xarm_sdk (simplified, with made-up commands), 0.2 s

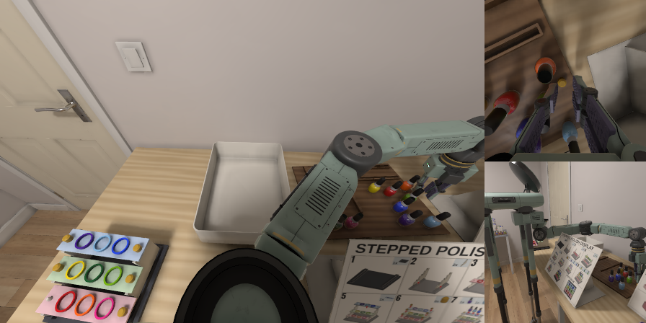R 584 -622 863, -1 -19 -98, -34 -92 18, 23. Base. Camera 236 4 1348, 69 3 -73, 5 -100 0
arm.set_servo_cartesian([583.6, -622.3, 863.0, 169.5, -3.0, -19.9])
arm.set_gripper_position(163)
base.move(0.0, 0.0, 0.0)

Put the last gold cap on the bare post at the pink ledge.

arm.set_servo_cartesian([584.6, -622.2, 846.0, 169.5, -3.0, -19.9])
